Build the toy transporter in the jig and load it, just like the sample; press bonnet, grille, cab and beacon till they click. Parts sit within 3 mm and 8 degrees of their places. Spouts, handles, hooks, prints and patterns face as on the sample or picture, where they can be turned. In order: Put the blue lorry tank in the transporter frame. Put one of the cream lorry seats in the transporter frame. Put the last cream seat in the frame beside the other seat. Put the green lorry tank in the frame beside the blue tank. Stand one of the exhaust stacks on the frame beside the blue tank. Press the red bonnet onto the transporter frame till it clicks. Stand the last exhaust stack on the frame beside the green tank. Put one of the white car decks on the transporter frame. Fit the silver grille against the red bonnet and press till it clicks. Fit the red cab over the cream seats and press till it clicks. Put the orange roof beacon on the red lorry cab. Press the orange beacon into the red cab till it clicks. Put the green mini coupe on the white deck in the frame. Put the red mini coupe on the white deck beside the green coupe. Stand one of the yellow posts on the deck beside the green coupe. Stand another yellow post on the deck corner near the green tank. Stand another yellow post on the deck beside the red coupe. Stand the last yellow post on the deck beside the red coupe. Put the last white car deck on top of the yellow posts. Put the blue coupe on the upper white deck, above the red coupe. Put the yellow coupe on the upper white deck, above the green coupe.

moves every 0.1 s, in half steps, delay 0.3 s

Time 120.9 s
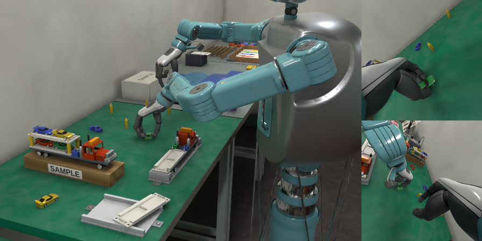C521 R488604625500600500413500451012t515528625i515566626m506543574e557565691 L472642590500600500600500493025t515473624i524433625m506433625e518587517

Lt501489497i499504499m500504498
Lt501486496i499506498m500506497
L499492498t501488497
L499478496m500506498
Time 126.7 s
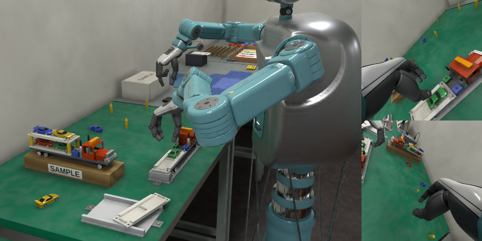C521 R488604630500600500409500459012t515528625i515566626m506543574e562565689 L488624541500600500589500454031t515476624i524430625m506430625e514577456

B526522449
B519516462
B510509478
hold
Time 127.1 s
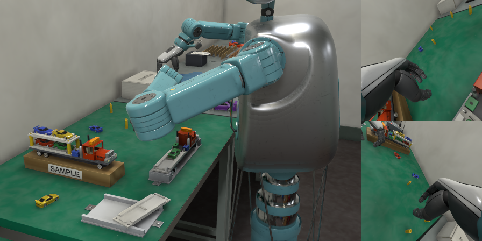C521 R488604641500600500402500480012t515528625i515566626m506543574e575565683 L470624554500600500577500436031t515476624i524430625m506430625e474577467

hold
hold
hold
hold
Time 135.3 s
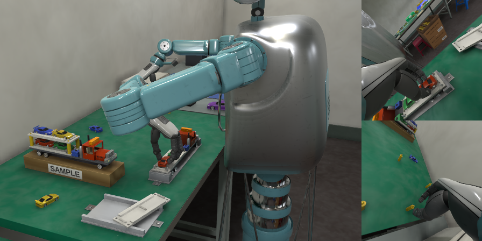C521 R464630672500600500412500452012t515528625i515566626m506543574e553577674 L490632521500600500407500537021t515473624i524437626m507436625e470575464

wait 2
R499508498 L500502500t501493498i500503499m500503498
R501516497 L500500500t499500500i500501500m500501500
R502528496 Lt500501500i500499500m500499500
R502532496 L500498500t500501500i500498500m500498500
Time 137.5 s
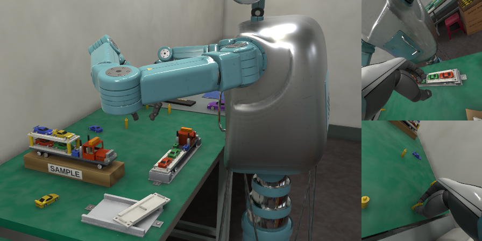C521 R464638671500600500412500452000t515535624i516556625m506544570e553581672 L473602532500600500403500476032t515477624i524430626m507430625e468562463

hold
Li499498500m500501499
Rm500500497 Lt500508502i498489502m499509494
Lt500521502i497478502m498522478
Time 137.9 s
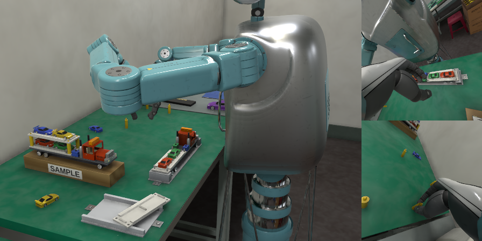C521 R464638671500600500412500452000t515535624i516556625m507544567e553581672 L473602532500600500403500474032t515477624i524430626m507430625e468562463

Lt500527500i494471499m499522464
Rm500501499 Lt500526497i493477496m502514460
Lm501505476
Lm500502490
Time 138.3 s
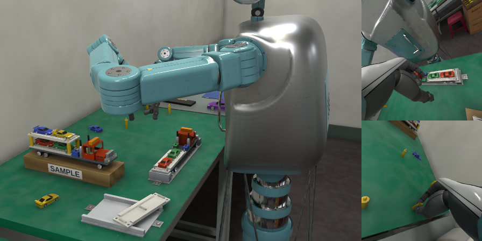C521 R464638671500600500412500452000t515535624i516556625m507544564e553581672 L473602532500600500403500474046t515491627i522413628m504448610e468562463

Lm500500495
Lm500500496
hold
hold
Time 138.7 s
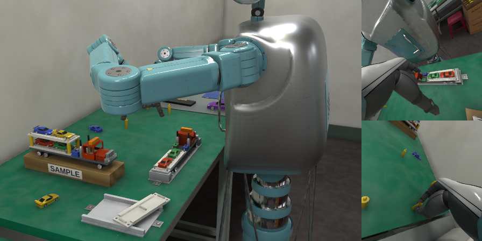C521 R464638671500600500412500452000t515535624i516556625m507545563e553581672 L473602532500600500403500474070t515511623i516395624m506457578e468562463

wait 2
R501486497500498500500 L493496504500492500500t500490501i499504501
R502470492500496500500e504480509 L483494511500482500500t500485501i499510501
R508442476500490500500 L468496521500464500500t500484501i500511501
R515420451500482500500 L452500530500448500500t500486500i500513500e503492493
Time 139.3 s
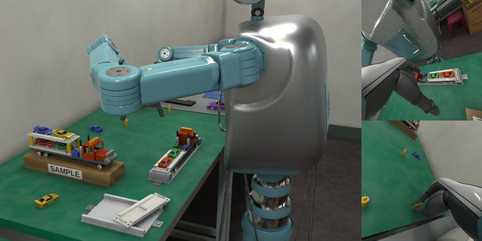C521 R464638671500600500412500452000t515535624i516556625m507545563e553581672 L473602532500600500403500474071t515512623i516395624m506457574e468562463

R526408420500472500500 L439500538501436502500t500486500i500512500
R534414396500464500500 L431498544501430502500t500487500i500512500
R538440381499460498500 L426500547500428500500t500488500i500512500
R540464372499458498500 L424500548500426500500t500490500i500512500
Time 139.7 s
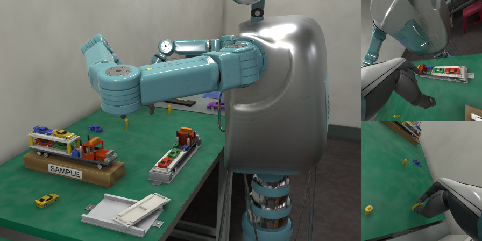C521 R466627665500600500416500446000t515535624i516556625m507545563e555576675 L467601536500600500412500452046t515494624i515408625m506457574e468561463

R542486368499456498500 L425500550501426502500t500492500i500512500e493490514
R542496368499456498500 L425500550501426502500t500502500i500502500e493486514
R542500368499458498500 L425500550501426502500t501497499i501506499m500500499
R540500370499458498500 L427500549501428502500t500498500i500505500m500499500
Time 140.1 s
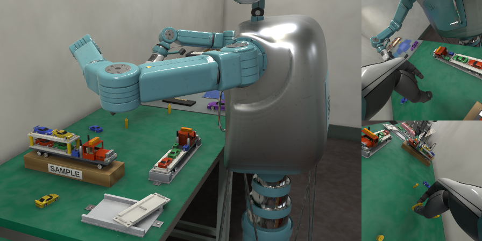C521 R473614642500600501434500425000t515535624i516556625m507545563e556573676 L452601546501600499447500415023t515479624i515424625m506457574e467561465

R540502370497458499500e451510473 L434500542501432502500i500504500
R540502370497458499500 L445498537501440502500t500497500i500502500m500500501
R543500370500458500500t502511497 L460500527501456502500i500503500
R541500371500456500500 L475500517501472502500t500494499i500507499m500500498
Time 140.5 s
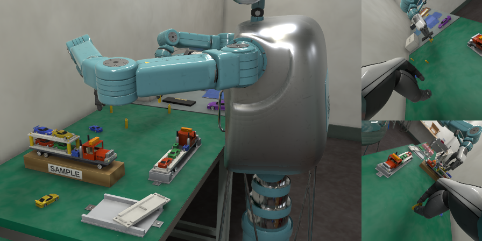C521 R483613611500600501463501407000t515535624i516556625m507545563e547576671 L434601557501600500503500400015t515475624i515432625m506456574e464558471

R540500370499458498500 L488500508499486503500t500501500i500501500m500500499
R540500370499458498500 Lt500500501i500498500m500500501
R541498371498458501500
R541500374498458501500e430504407 Lm500500501
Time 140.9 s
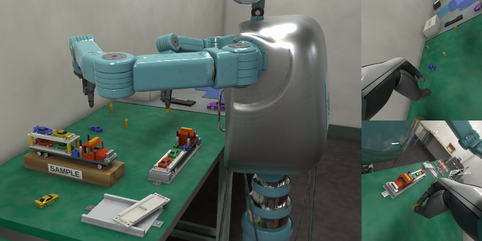C521 R490613587500600501490501401000t515535624i516556625m507545563e536578664 L427601562501600500530500405011t515472624i516436625m506456574e463556474

R537510383498460501500e441504405
R533522398499464498500
R523540427499474498500
R515554454498484501500
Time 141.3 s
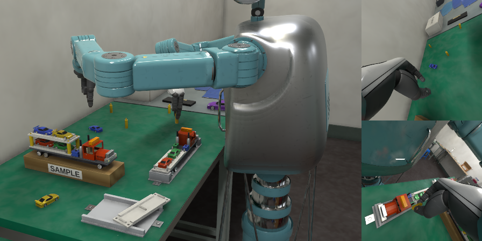C521 R499613560500600501520501402000t515535624i516556625m507545563e520580646 L427601562500600500532500405012t515472625i516434625m506456575e463556474

R507550478498492501500
R503534493
R500516500
hold
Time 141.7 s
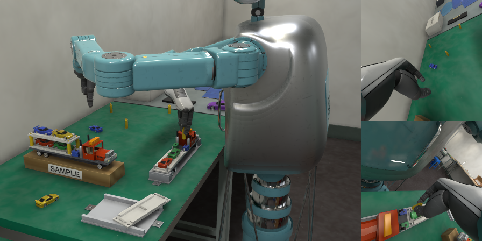C521 R504621544500600501539500408000t515535624i516556625m507545563e514584631 L427601562500600500532500405011t515472625i516434625m506456575e463556474

hold
hold
R498502501
R498504504499500498500
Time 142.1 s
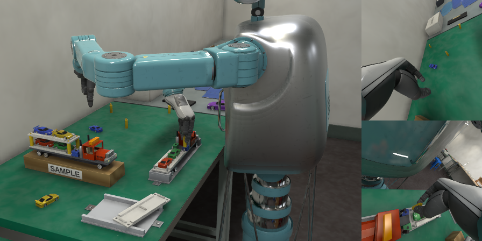C521 R504625543500600500541500409000t515535624i516556625m507545563e515586630 L427601562500600500532500405011t515472625i516434625m506456575e463556474

R498506504497500499500
R498508501
R500510500
R500510500
R500510500
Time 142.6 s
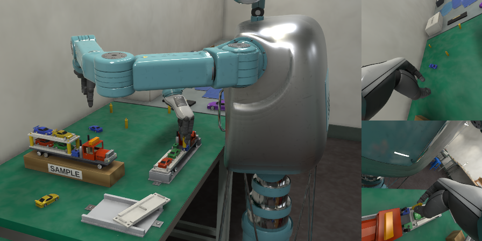C521 R504626544501600499541499409000t515535624i516556625m507545563e516587631 L427601562500600500532500405011t515472625i516434625m506456575e463556474

R500510500
R500512500
R500512500
R500512500
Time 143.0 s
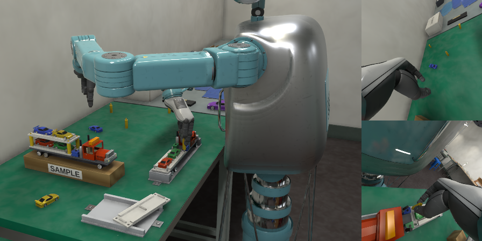C521 R504628544500600499541499409000t515535624i516556625m507545563e516588631 L427601562500600500532500405011t515472625i516434625m506456575e463556474

R500512500
R500512500
hold
hold
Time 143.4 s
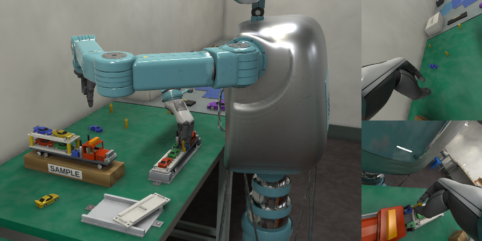C521 R504630543500600499541499409000t515535624i516556625m507545563e517589631 L427601562500600500532500405011t515472625i516434625m506456575e463556474

Rt502508498i501493498
R498506501t500503499i500498499
R500502500t500499500i500501500
R500500500i500501500
R500498500t500498500i500501500
R500494500t500497500i500502500
R500482500t500496500i499504500
R500468500503500501500
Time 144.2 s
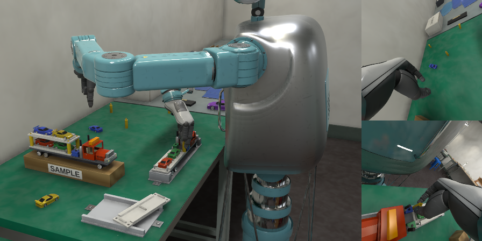C521 R504630543500600499541499409002t515534624i516558625m507545563e517589630 L427601562500600500532500405011t515472625i516434625m506456575e463556474

R499446503t500499500m500498503
R498434511501504502500t500499500i500503500m500497505
R495446535500512500500t500497500i500504500m500499507e501468538
R492468563499518498500
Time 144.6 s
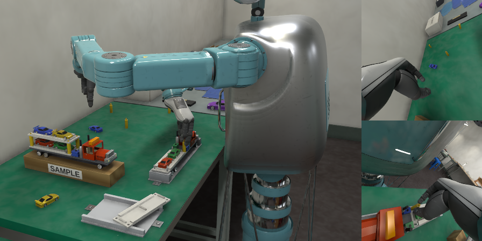C521 R504627544500600500540499409008t515530624i515561625m507545563e516587630 L427601562500600500532500405011t515472625i516434625m506456575e463556474

R486486594500526500500t500498500m500500503
R483496615500534500500m500500502
R482500630502538499500m500500502
R480500636501538497500m500500502
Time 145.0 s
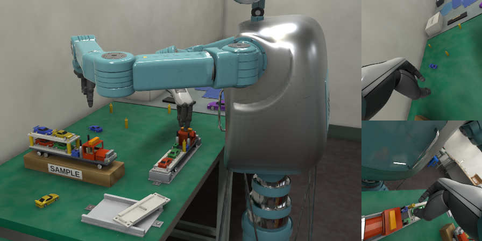C521 R503616550500600500534500406011t515528624i515565626m507543570e516581638 L427601562500600500532500405011t515472625i516434625m506456575e463556474

R479500637500538500500m500500502
R480500636500538500500m499501502
R482500638502538499500e593474567
R479502637502536499500
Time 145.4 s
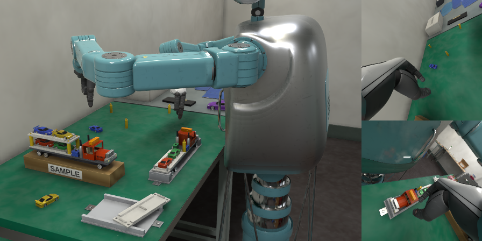C521 R499615580500600500505500400012t515528624i515566626m507542572e537580664 L427601562500600500532500405011t515472625i516434625m506456575e463556474

R479502637502536499500
R480500636500538500500
R480500636501538502500
R480502636503538501500
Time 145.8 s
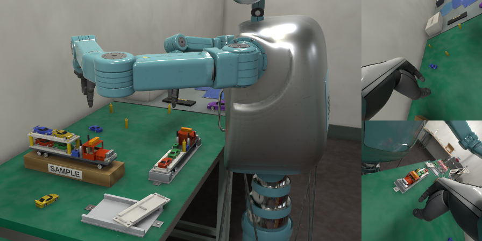C521 R495615605500600500481500402012t515528624i515566626m506543574e552576673 L427601562500600500532500405011t515472625i516434625m506456575e463556474

R481516633502538499500
R481530626500536500500e533490507
R484550602500530500500
R488562575503524501500
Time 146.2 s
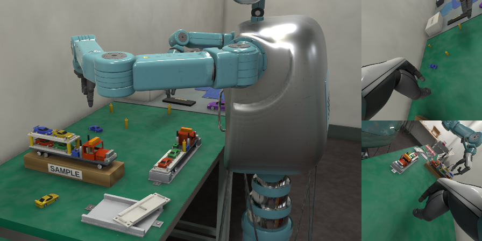C521 R491615634500600500455500411012t515528624i515566626m506543574e566573679 L427601562500600500532500405011t515472625i516434625m506456575e463556474

R493558543503514501500
R498538518
R501518504500502500500
hold
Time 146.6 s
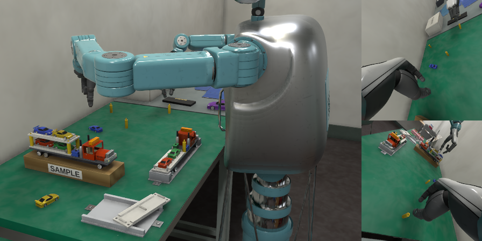C521 R488625656500600499436500423012t515528624i515566626m506543574e571573679 L427601562500600500532500405011t515472625i516434625m506456575e463556474

hold
hold
R505508497
R510516493
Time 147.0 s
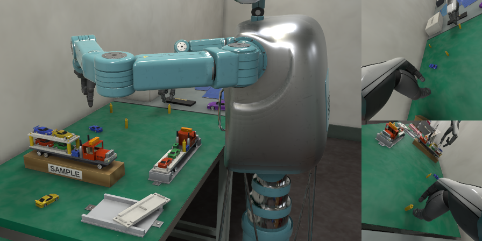C521 R487630658500600500434500425012t515528624i515566626m506543574e571575679 L427601562500600500532500405011t515472625i516434625m506456575e463556474

R510528493
R505534497
R502530499
R500520500t500502500i500497500
R500510500t500505500i500494500
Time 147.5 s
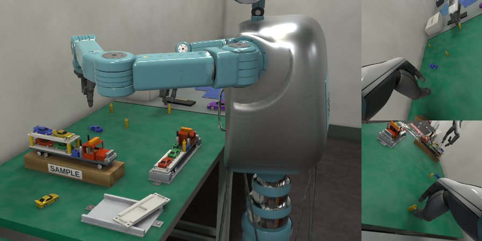C521 R489633657500600500434500425012t515528624i515566626m506543574e573575679 L427601562500600500532500405011t515472625i516434625m506456575e463556474

R500506500
Rt500504500i500494500
Rt500504500i501494500
Rt500504500i501494500
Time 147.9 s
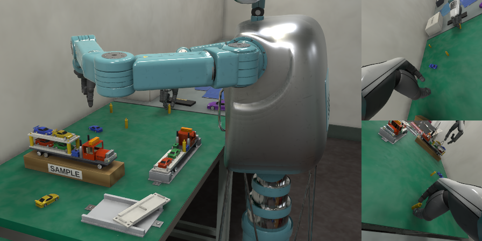C521 R489638657500600500434500425009t515529624i516564626m506543574e572577678 L427601562500600500532500405011t515472625i516434625m506456575e463556474

Rt500504500i501493500
Rt500503499i500495498
Rt501507497i501492496m500500498
Rt501511496i502490495m501500497
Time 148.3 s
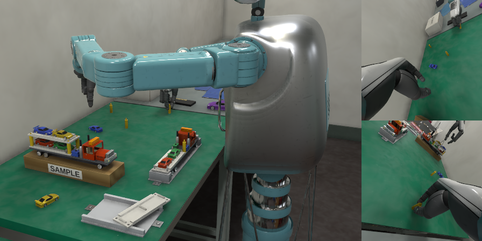C521 R489638657500600500434500425002t515534625i516557626m506543574e572577678 L427601562500600500532500405011t515472625i516434625m506456575e463556474

R500494500m501500497
R501480497500498500500m500500497
R496456483500494500500i501490497m500500497
R493430461500488500500m500500497
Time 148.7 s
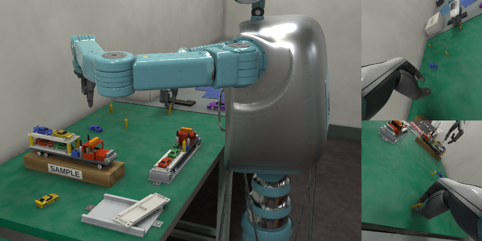C521 R489638657500600500434500425000t515534624i516555625m506544572e572577678 L427601562500600500532500405011t515472625i516434625m506456575e463556474

R489422433500480500500
R489432404500470500500m500500497e455488497
R487454384500464500500e440496490
R488478371500462500500m500500497e430510482
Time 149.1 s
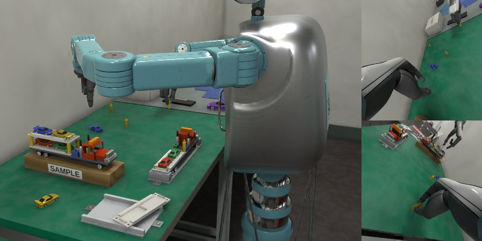C521 R488629653500600500437500422000t515534624i516556626m506544569e572575679 L427601562500600500532500405011t515472625i516434625m506456575e463556474

R492494366499462498500e424518474
R496500365499462498500m500501497
R499500366500462500500
R504500365498462501500
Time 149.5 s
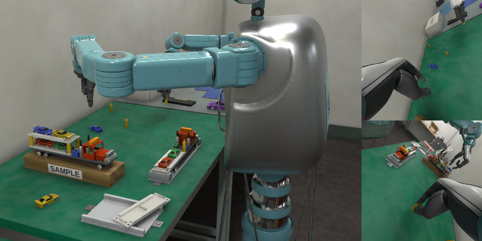C521 R486619631500600500458500409000t515534624i516556626m507544566e560574677 L427601562500600500532500405011t515472625i516434625m506456575e463556474

R507500367498462501500
R510500368500462500500
R515500367500462500500e419506426
R519500367498462501500e422504420
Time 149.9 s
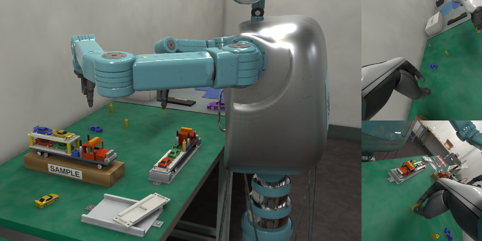C521 R486619602500600500484500401001t515534624i516556626m507545563e543579668 L427601562500600500532500405011t515472625i516434625m506456575e463556474

R523500369498462501500e428506411
R525500372500464500500e435506404
R525506387500466500500e448506408
R522518408497472499500e465510422
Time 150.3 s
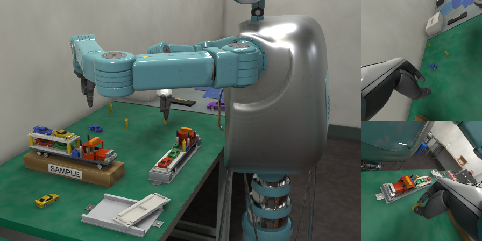C521 R489619575500600501512501401001t515534624i516556626m507545563e526581653 L427601562500600500532500405011t515472625i516434625m506456575e463556474

R515528439497480499500
R508528468498490501500
R506522487500496500500
hold
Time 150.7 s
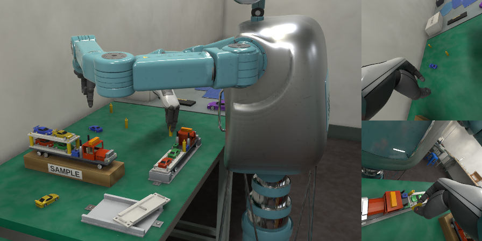C521 R494621551500600501536501407001t515534624i516556626m507545563e515582634 L427601562500600500532500405011t515472625i516434625m506456575e463556474

hold
hold
R498502501498500501500
R497504502497500502500
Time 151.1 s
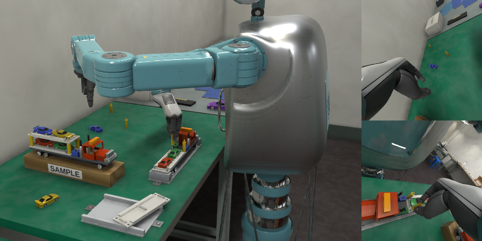C521 R495625547500600500540500409001t515534624i516556626m507545563e514584630 L427601562500600500532500405011t515472625i516434625m506456575e463556474

R498506504
R499508503
R500510500
R500510500499500498500
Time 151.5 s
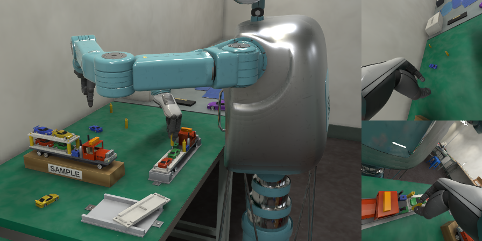C521 R494626547499600499540499409001t515534624i516556626m507545563e514585630 L427601562500600500532500405011t515472625i516434625m506456575e463556474

R500510500
R498510501500500500500
R500512500
R500512500
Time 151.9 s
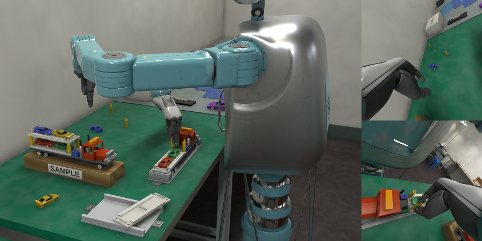C521 R495628547500600498540498409001t515534624i516556626m507545563e515586630 L427601562500600500532500405011t515472625i516434625m506456575e463556474

R500512500
R500514500
R500512500
hold
